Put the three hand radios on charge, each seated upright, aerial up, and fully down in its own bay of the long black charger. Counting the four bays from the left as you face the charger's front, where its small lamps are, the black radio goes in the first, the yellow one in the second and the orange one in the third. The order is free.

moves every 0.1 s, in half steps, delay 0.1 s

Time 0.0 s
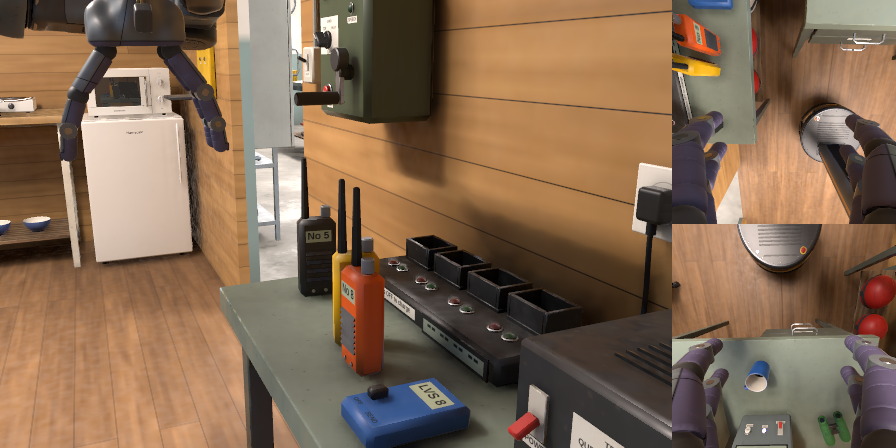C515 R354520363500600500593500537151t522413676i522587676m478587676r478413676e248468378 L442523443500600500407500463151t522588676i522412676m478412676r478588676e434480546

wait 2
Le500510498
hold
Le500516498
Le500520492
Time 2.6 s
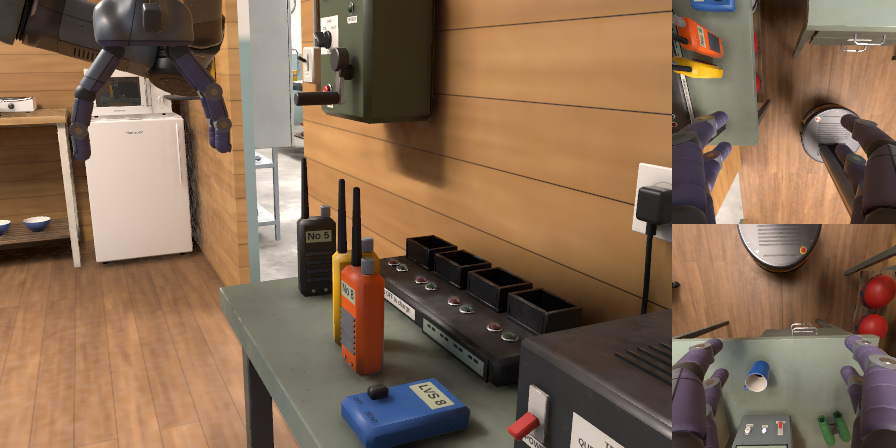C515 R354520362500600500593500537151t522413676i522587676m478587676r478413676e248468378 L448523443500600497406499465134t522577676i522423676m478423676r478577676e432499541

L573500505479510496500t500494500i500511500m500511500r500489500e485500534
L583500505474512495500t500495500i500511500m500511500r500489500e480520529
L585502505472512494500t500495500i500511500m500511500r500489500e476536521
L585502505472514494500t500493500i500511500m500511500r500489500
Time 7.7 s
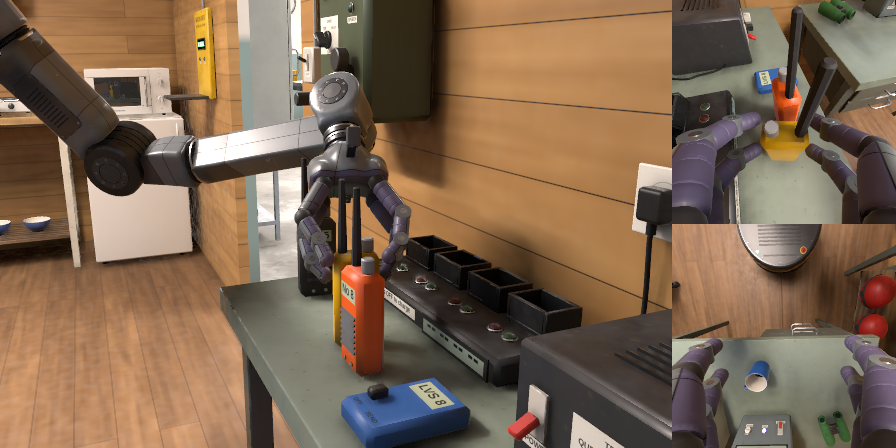C515 R354520362500600500593500537151t522413676i522587676m478587676r478413676e248468378 L507563443507570429400500491057t522538676i522462676m478462676r478538676e406541528

L500500500t500482496i500526493m500526493r500474493
Lt500469490i500543484m500543484r500457484
Lt500471490
Lt500475492i500536487m500536487r500464487
L498498500t500479494i500531490m500531490r500469490
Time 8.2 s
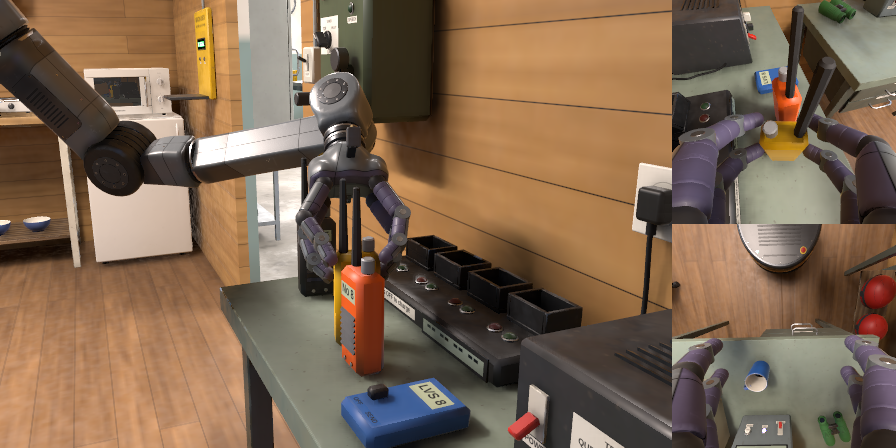C515 R354520363500600500593500537151t522413676i522587676m478587676r478413676e248468378 L507563443507570429400500491051t522535675i522465675m478465675r478535675e406541528

L500490500t500481494i500529491m500529491r500472491
L500478500t500482495i500527492m500527492r500473492
L500458500498498500500t500483496i500526493m500526493r500474493e506496499
L500442502498494500500r500475493e506496499
L504434507500476500500i500525493e493502506
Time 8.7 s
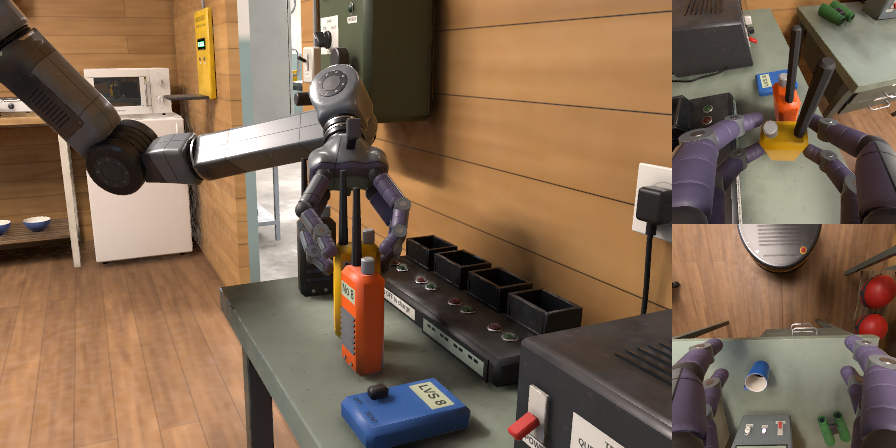C515 R355520362500600500593500537151t522413676i522587676m478587676r478413676e248468378 L507557443507569428401500489051t522536675i522465675m478464675r478536675e407540528

L509434512500458500500t500484496m500525493e480512510
L514448518500450500500i500524493m500524493r500476493e476516511
L521460520500446500500e477514507
L525468521500444500500e480512502
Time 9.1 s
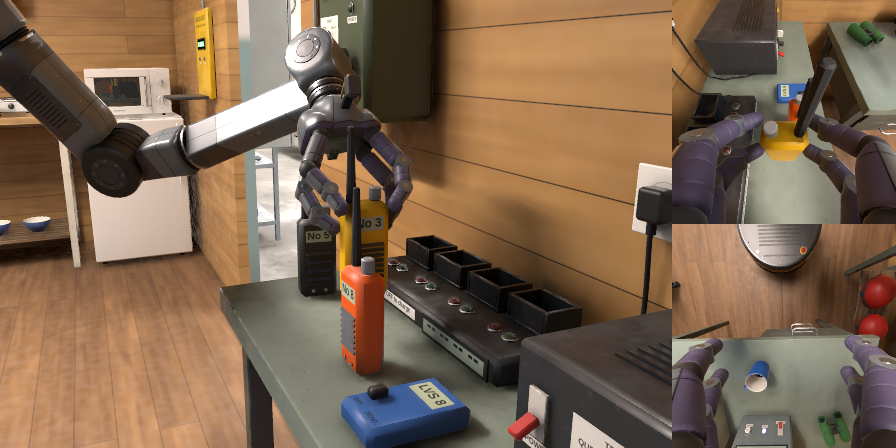C515 R354520363500600500593500537151t522413676i522587676m478587676r478413676e248468378 L511545446529570435409500459052t522536675i522464675m478464675r478536675e403543530

L528474525500444500500e485510497
L530480526500444500500e491508494
L532482526500444498500
L532486526502444500500e514486518
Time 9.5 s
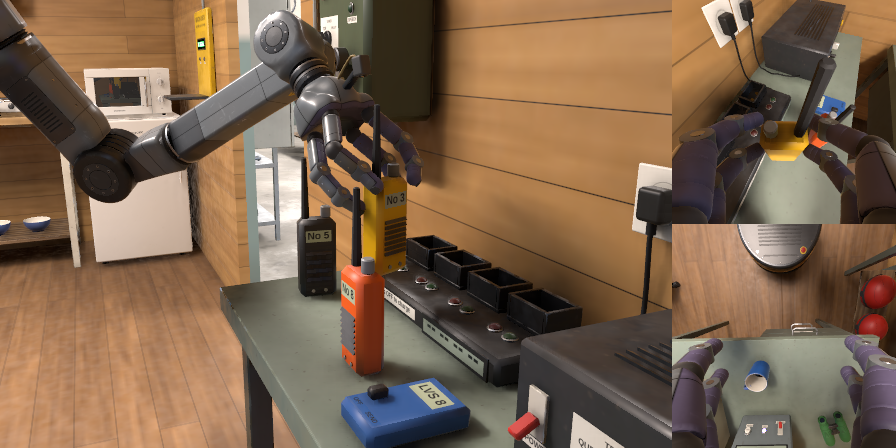C515 R355520362500600500593500537151t522413676i522587676m478587676r478413676e248468378 L518540452554570453435499424052t522536675i522464675m478464675r478536675e400545529

L532488526500444500500e534464544
L534490527500444500500e546448552
L534492527500446500500e556438541
L534494526500446500500e562428532
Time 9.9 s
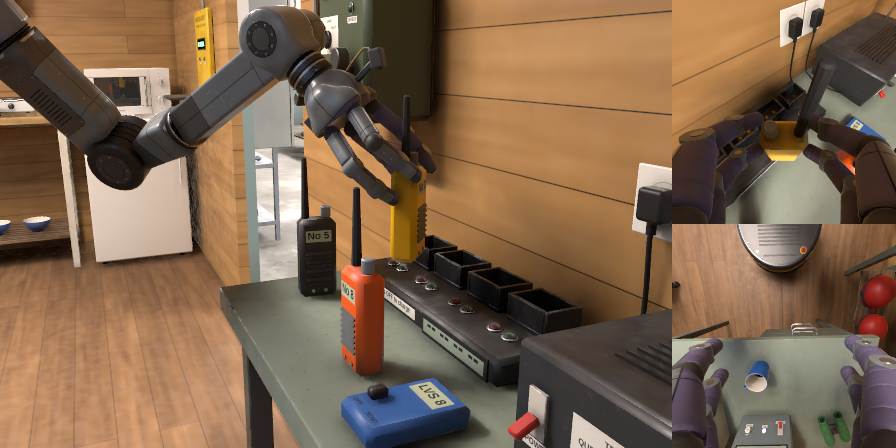C515 R355520363500600500593500537151t522413676i522587676m478587676r478413676e248468378 L527538459569570480472500404052t522536675i522464675m478464675r478536675e410534538

L536496525500444500500e570418520
L536496525500444500500e573408507
L538498527500446500500e573400497
L546498535500452500500e563404489
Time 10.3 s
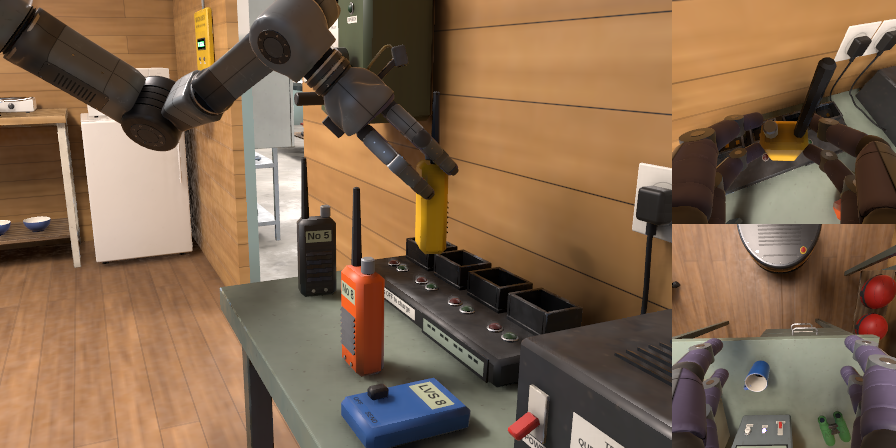C515 R355520362500600500593500537151t522413676i522587676m478587676r478413676e248468378 L535538466571570511514500401052t522536675i522465675m478464675r478536675e426514540

L554500544500464500500e549414488
L548508541500480500500e528436498
L533514532e511464506
L516514517e504478509
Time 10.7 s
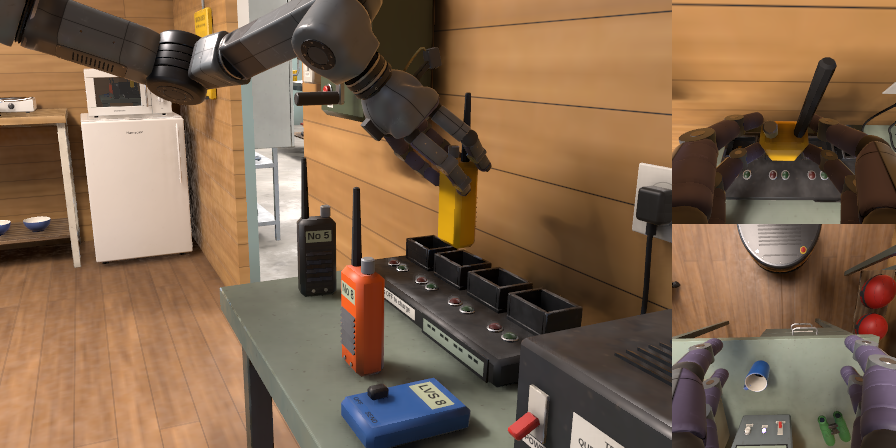C515 R355520362500600500593500537151t522413676i522587676m478587676r478413676e248468378 L546539475567569527537501407052t522536675i522465675m478464675r478536675e433500539

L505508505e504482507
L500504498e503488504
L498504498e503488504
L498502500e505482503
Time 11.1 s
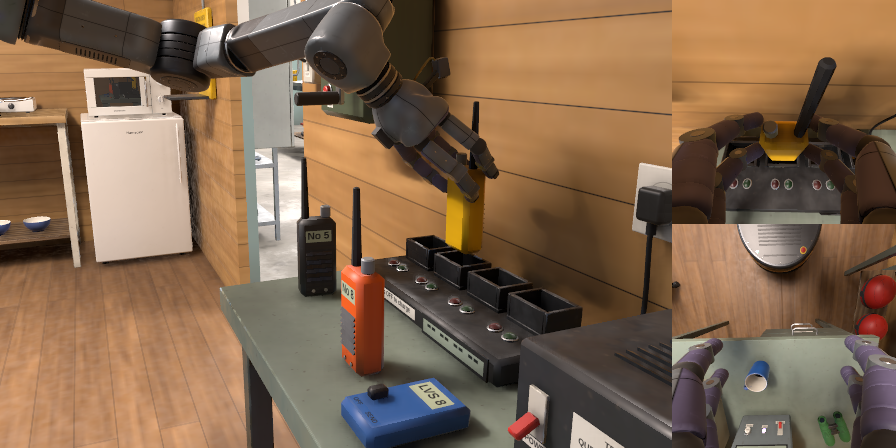C515 R355520362500600500593500537151t522413676i522587676m478587676r478413676e248468378 L547542476567569527536501407052t522536675i522465675m478464675r478536675e434497540

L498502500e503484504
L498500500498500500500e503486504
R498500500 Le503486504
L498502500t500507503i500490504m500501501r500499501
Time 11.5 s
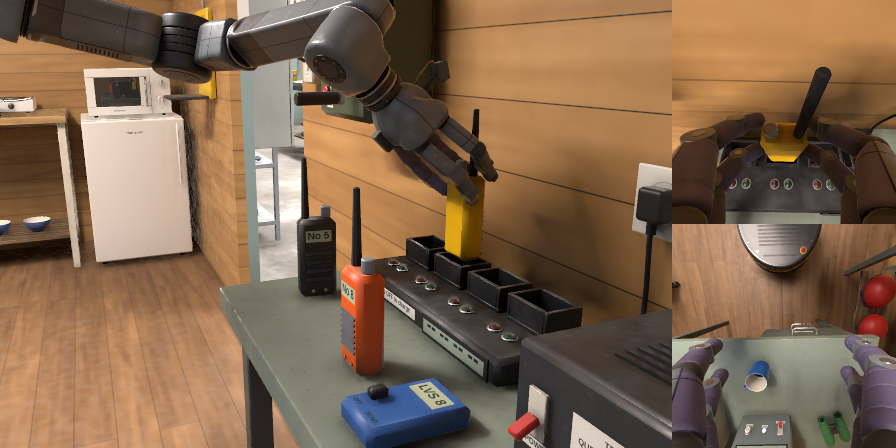C515 R354520363500600500593500537151t522413676i522587676m478587676r478413676e248468378 L547542476567569526536500407021t522523672i522482670m478469674r478530674e434493541

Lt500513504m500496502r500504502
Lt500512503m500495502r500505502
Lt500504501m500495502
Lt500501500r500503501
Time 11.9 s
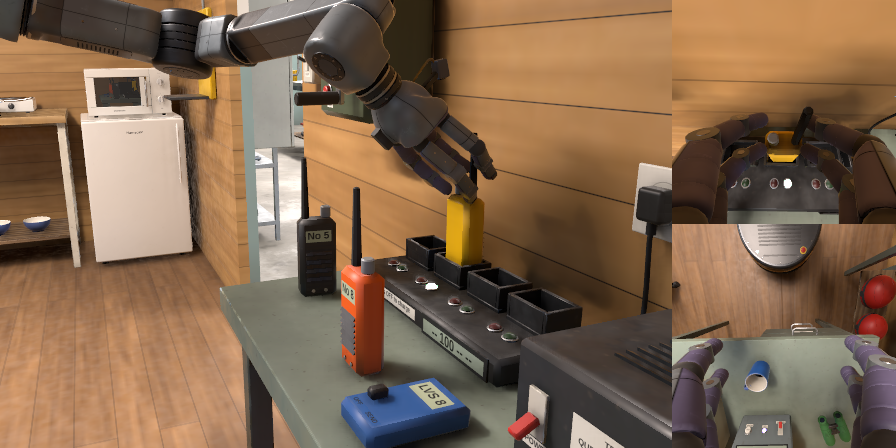C515 R354520363500600500593500537151t522413676i522587676m478587676r478413676e248468378 L547542476567569526536500407046t522534676i522468676m478466676r478534676e434493541

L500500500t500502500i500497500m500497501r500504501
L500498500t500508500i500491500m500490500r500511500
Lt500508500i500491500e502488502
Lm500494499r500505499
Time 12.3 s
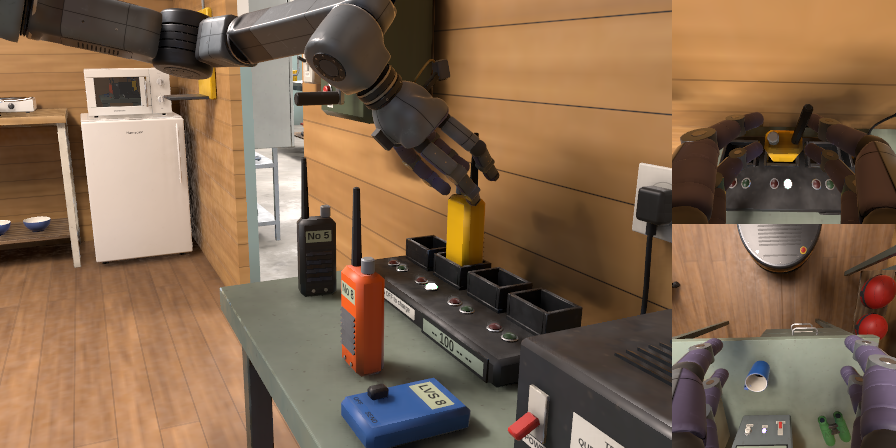C515 R354520362500600500593500537151t522413676i522587676m478587676r478413676e248468378 L547542476567570526536500407056t522539676i522462676m478460677r478541677e435493541

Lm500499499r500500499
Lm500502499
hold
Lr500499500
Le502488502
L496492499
